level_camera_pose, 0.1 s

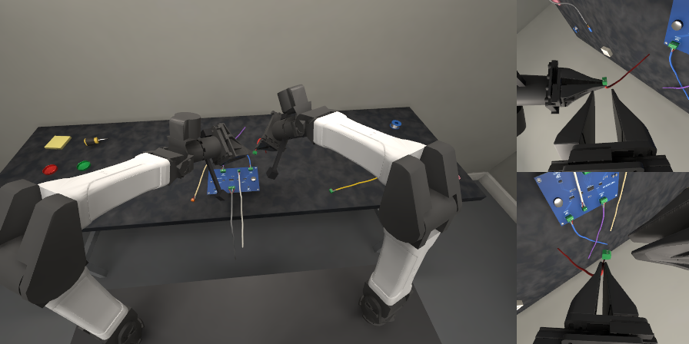R 0 489 479, -50 68 54, -78 -63 7, 4. L -41 476 437, 68 38 63, -61 76 20, 25. Head -5 52. Camera 1499, 0 79 61, 100 0 0
R500622370450568554422437507004 L490619359568538563439576520025 E500500

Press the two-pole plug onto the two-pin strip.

R500622370450568554422437507000 L492621362567538564438576519025
